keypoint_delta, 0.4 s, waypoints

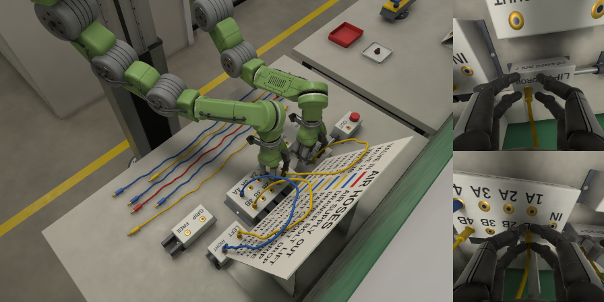R 146 857 487, 19 97 -15, 61 0 79, 3, tips 19 -9 146, 18 10 146, -18 11 147, -18 -10 146. L 268 868 569, 15 98 -13, 81 -5 59, 25, tips 18 20 147, 18 -21 147, -18 -19 147, -18 19 146. Base. Camera 939, -1 83 56, 100 1 0

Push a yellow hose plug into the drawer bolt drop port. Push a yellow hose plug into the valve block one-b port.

R501500499494502499499502506t500497500i500503500m500501500r500498501 L500503499506499503497500496t500500500i500495501m500500500r500499500 B500500500
